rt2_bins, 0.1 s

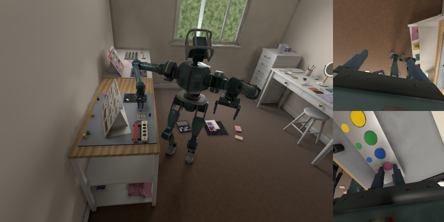R 304 -369 36, -3 -2 -100, 26 -97 1, 25. L 478 327 318, 0 0 -100, 0 -100 0, 110. Base. Camera 1379 285 906, -76 -28 -59, -40 92 7

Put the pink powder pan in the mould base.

0 128 128 128 128 128 128 162 128 128 128 128 128 128 0 128 128 128
